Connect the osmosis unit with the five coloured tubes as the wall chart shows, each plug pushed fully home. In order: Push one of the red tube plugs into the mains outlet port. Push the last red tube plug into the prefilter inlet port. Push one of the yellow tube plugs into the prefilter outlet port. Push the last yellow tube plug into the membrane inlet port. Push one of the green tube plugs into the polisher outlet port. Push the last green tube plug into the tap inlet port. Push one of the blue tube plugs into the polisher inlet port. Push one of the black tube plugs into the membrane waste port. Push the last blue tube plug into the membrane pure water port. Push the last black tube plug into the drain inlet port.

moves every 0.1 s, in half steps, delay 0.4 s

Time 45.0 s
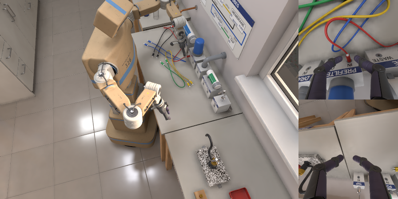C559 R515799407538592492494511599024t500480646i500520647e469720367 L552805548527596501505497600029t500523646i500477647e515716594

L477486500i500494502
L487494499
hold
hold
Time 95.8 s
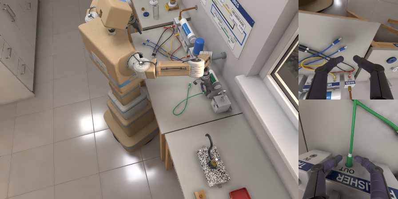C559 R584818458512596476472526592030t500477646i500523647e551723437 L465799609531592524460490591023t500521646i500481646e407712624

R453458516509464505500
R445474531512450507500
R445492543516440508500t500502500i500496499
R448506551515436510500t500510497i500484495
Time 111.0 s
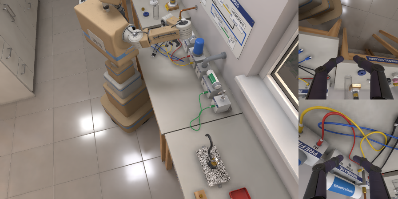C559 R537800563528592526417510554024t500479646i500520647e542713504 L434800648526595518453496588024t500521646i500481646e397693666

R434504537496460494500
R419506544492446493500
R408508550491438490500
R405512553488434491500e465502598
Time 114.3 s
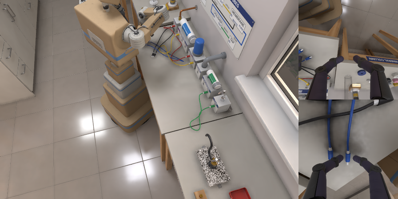C559 R476825600495600505442501418024t500479646i500520647e510728563 L434800648526595518453496588024t500521646i500481646e397693666

hold
hold
R500508496t500504500i500496500
Rt500504500
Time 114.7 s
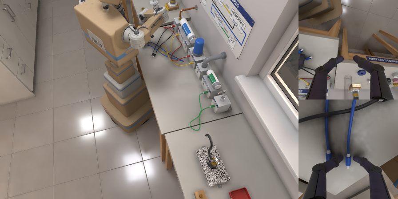C559 R476827601495600505442501418024t500479646i500520646e510730563 L434800648526595519453496588024t500521646i500481646e397693666

Rt500504500i500497501
Rt500504500i500497501
Rt500505500i500497501
Ri500496500
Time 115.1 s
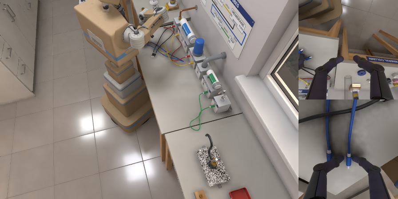C559 R476827601496600505442502418018t500482646i500516646e510730563 L434800648526595518453496588024t500521646i500481646e397693666

Rt500501500i500499500
Rt500514494i500480491
Rt500526485i500463476
Rt500535477i500455464
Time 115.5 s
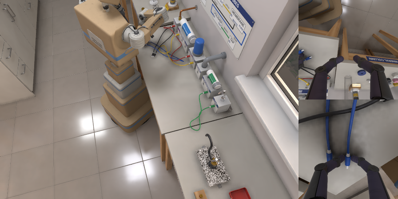C559 R476827601496600505442502418013t500484646i500514646e510730563 L434800648526595518453496588024t500521646i500481646e397693666

Rt500533478i500456465
Rt500532480i500456466
hold
hold
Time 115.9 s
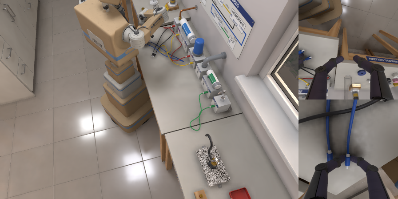C559 R476828601496600506442502418008t500486645i500511645e510730563 L434800648526595518453496588024t500521646i500481646e397693666

R505494482
R513480471
R526460461498510499500
R534444451494522498500
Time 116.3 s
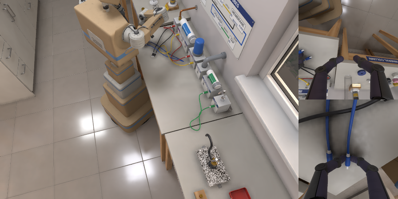C559 R476828601496600505442502418007t500487644i500511645e510730563 L434800648526595518453496588024t500521646i500481646e397693666

R550438438490534498500
R567436425488544498500
R580446419489548496500e558458432
R591458419490550494500e551450428
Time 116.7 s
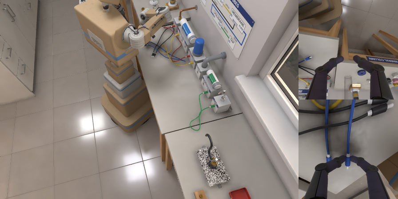C559 R481821593497600504436501423007t500487644i500511645e517725558 L434800648526595518453496588024t500521646i500481646e397693666

R600470418488552491500e546452424
R601478421488550491500e540470423
R601480421490550492500e538484416
R604482420491550490500e532486416
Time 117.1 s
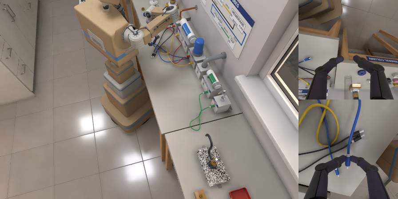C559 R495810579499600499416499446007t500487644i500511645e526718548 L434800648526595518453496588024t500521646i500481646e397693666

R601484421492550488500e520482426
R599482420492550486500e512474430
R591486413492550486500e511484427
R585492402492550486500e510498423
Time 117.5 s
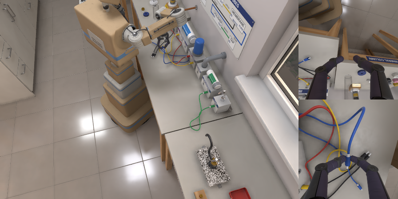C559 R520805559503600491401502486007t500487644i500511645e537710524 L434800648526595518453496588024t500521646i500481646e397693666

R569500393493548485500e509510420
R555504384494548483500e504516418
R544510380494548483500e498518416
R536514377495550481500e492520409
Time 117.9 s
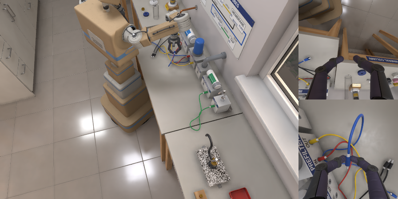C559 R540803540507598484403511524007t500487644i500511645e540706506 L434800648526595518453496588024t500521646i500481646e397693666

R534514378496548481500
R535514376495548481500
R535514374495548479500
R536516377496546477500e466534421
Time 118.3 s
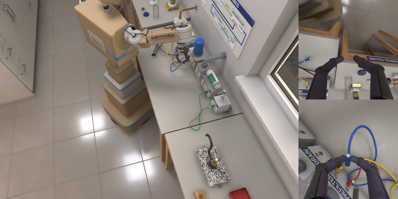C559 R550805514511597477421523556007t500487644i500511645e539710486 L434800648526595518453496588024t500521646i500481646e397693666

R538520390498544478500
R542526411497540480500
R547532450496530483500e504520501 Le502500501
R550536487497522486500e524510533
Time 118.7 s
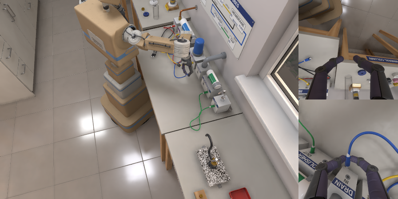C559 R558809487515594470449533580007t500487644i500511645e532718465 L435800648526595519453496588024t500521646i500481646e397694666

R543526506e525506535
R532512510500502496500e516506525
R519502507e510504514
R509498505e505504508
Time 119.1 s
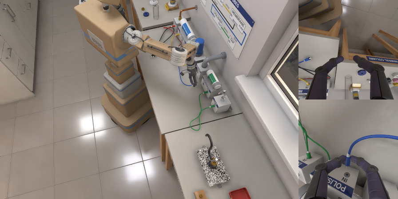C559 R568817474517592465475539589007t500487644i500511645e531724463 L435800648526595519453495588024t500521646i500481646e397693666

hold
hold
hold
R498496499500500500500
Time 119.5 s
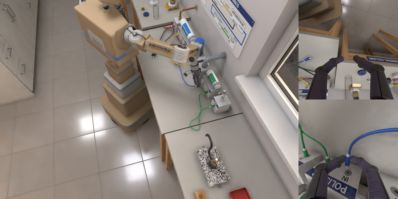C559 R573819475518592464477539589007t500487644i500511645e533725466 L435800648526595519453495588024t500521646i500481646e397693666

hold
hold
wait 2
R496496500
R493496502
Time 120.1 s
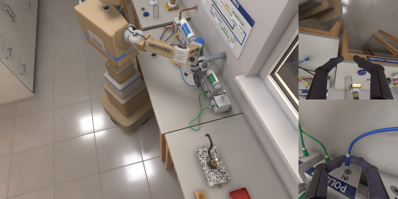C559 R573819476518592465477539589007t500487644i500511645e534725466 L435800648526595519453495588024t500521646i500481646e397693666

R495496502
hold
hold
hold
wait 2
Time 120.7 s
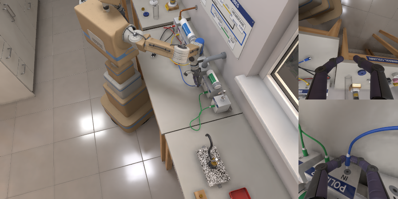C559 R573819476518592465477539589007t500487644i500511645e534725466 L435800648526595519453495588024t500521646i500481646e397693666

hold
R498496499500494500500
R502496501501490498500
R506496502
R507494503
R509496504
R511496504
R508496501
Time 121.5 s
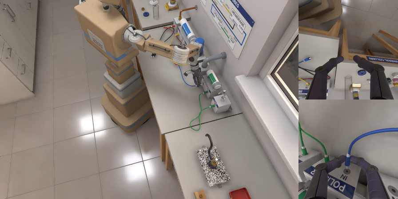C559 R573819476520592466473539588007t500487644i500511645e533725465 L435800648526595519453495588024t500521646i500481646e397693666

R504496501
R502496501
hold
hold
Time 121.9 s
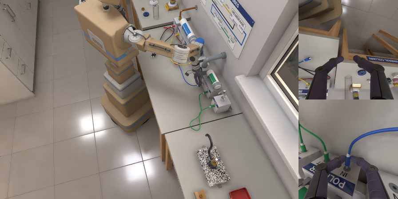C559 R576819477520592466473539588007t500487644i500511645e534725467 L435800648526595519453495588024t500521646i500481646e397693666

R506498502501498498500
R511498504
R514496508
R520494510
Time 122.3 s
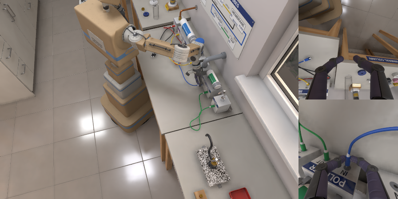C559 R576819477520592466473539588007t500487644i500511645e534725468 L434800648526595519453495588024t500521646i500481646e397693666

R518496509
R520496510t500531481i500455465
R522496510t500532480i500456466
R522496510502498494500
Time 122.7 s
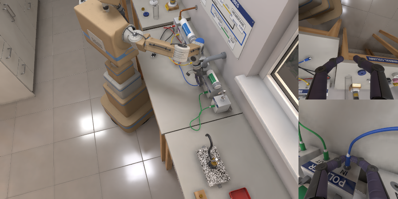C559 R578819477520592466473539588007t500487644i500511645e535725469 L434800648526595519453495588024t500521646i500481646e397693666

hold
hold
hold
hold
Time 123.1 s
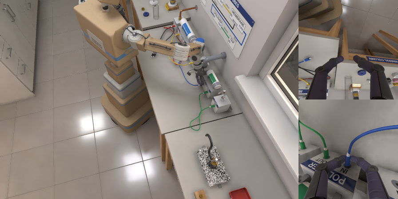C559 R579819478519592465473539588007t500487644i500511645e536725471 L434800648526595519453496588024t500521646i500481646e397694666

hold
R507496505t500522489i500468481
R498496499t500505498i500491497
R496496499t500499500i500501500
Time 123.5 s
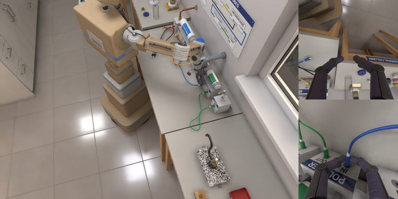C559 R579819478520592465472539588007t500487644i500511645e536725471 L434800648526595519453496588024t500521646i500481646e397694666

R496496499
R491496496t500498500i500501500
R485496494t500497500i500502500
R481498493
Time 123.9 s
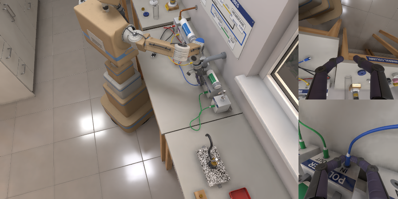C559 R578819478521592466473539588009t500486645i500511645e535725469 L434800648526595519453496588024t500521646i500481646e397694666

R483498494t500500499
Ri500499499
Rt500501500i500501499
Rt500498501i500503500
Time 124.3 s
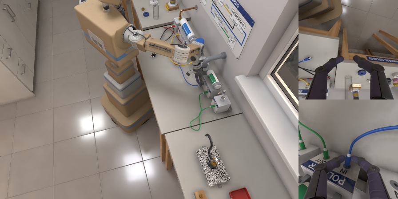C559 R577819477522592466473539588016t500483645i500516646e534725466 L435800648526595519453495588024t500521646i500481646e397693666

Ri500503501
R496496500t500497501
hold
Rt500498501i500501501
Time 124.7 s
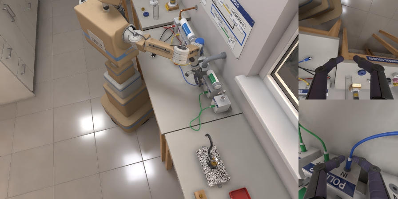C559 R575819476522592466473539588016t500484644i500516645e533725465 L435800648526595519453495588024t500521646i500481646e397693666

hold
hold
R495496502
R494496504t500503500i500496500
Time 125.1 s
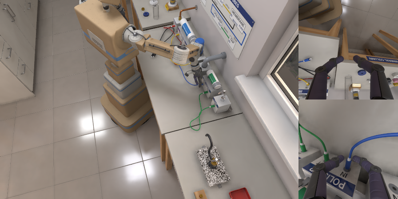C559 R575819477522592466473539588023t500480646i500520647e533725465 L435800648526595519453495588024t500521646i500481646e397693666

R494496504t500505500i500495500
Ri500494500
Rt500505500i500494500
Rt500505500i500494500
Rt500505500i500494500
Rt500505500i500499499
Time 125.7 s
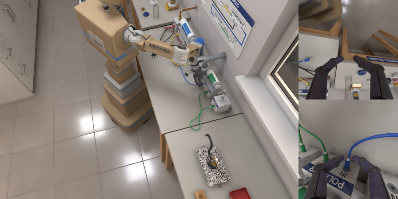C559 R575819477522592466473539588016t500483646i500516647e533725466 L435800648526595519453495588024t500521646i500481646e397693666

Rt500504499i500492497
Rt500516492i500474487
Rt500526484i500460474
Rt500530480i500456467
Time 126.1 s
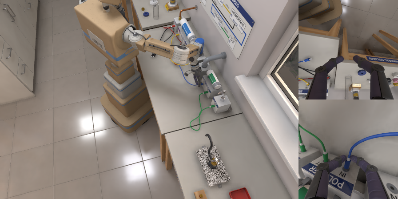C559 R575819477522592466473539588007t500488646i500512648e533725466 L435800648526595519453495588024t500521646i500481646e397693666

Rt500532477i500453462
Rt500533477i500452461
hold
hold
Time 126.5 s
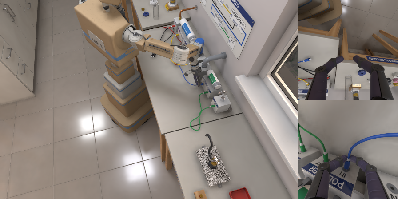C559 R575819477522592466473539588003t500491645i500510646e533725466 L435800648526595519453495588024t500521646i500481646e397693666

R503496499
R508496497
R511494500
R515494506
R518496509
R520496510
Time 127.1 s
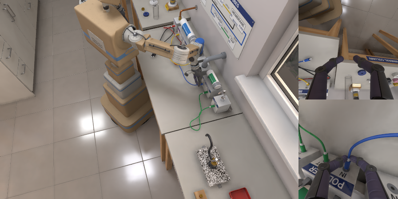C559 R575819477521592466473539588002t500491645i500510646e533725466 L434800648526595519453496588024t500521646i500481646e397693666

R524494511
R525494512
hold
hold
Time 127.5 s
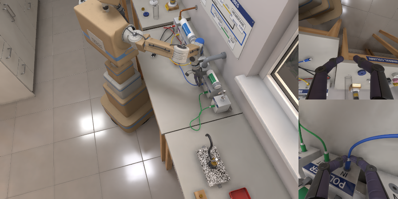C559 R575819477521592466472539588002t500491645i500510646e534725467 L434800648526595519453496588024t500521646i500481646e397693666

R517494511
hold
R515494510
R510496508
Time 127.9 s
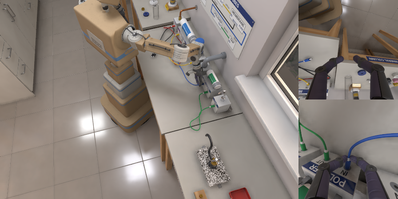C559 R577819477520592465472539588002t500491645i500510646e535725468 L434800647526595519453496588024t500521646i500481646e397694666

R502496505
R497496501
R494496500501500498500
R492494499
R492494499
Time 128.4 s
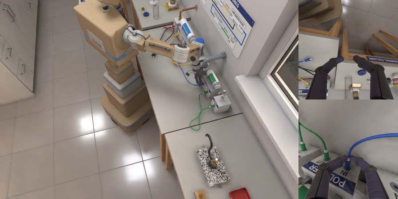C559 R576819477521592466473539588002t500491645i500510646e534725468 L434800648526595519453496588024t500521646i500481646e397694666

R492496499
hold
hold
hold
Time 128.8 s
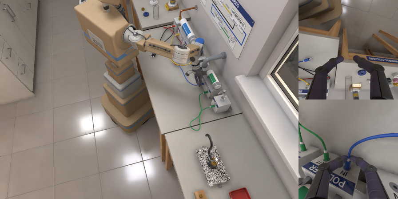C559 R576819477522592466473539588002t500491645i500510646e534725466 L435800648526595519453495588024t500521646i500481646e397693666

Rt500529480i500456466
R494496498t500513492i500475485
R496496499t500493499i500503498
R494492498t500486501i500514500
R489480496t500485502i500516501
R482468497500498500500t500490502i500514502
R474460507498488506500t500497501i500505501
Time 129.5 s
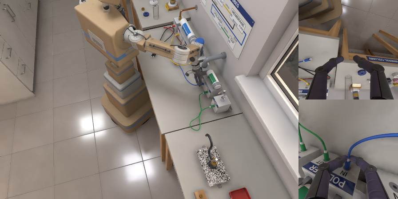C559 R576819477522592466473539588003t500490645i500509646e533725466 L435800648526595519453495588024t500521646i500481646e397693666

R468458516496478511500t500501500i500500501e497484497
R463460529494466515500i500498500e503468508 Le504500501
R458468542492450521500e510456525
R457474552491440524500t500503499i500496499e515464534
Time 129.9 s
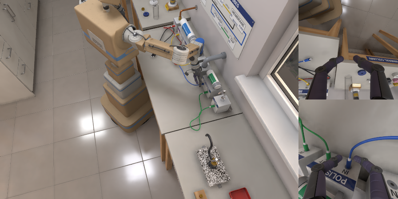C559 R574815477522592467471539588033t500475646i500524647e532725463 L434800648526595519453495588024t500521646i500481646e397693666

R458480559490438526500t500510497i500486496e518470541
R460488564492436527500t500504499i500494498e521472551
R462492565492436527500t500510497i500485495
R462492567494434526500t500496502i500505502
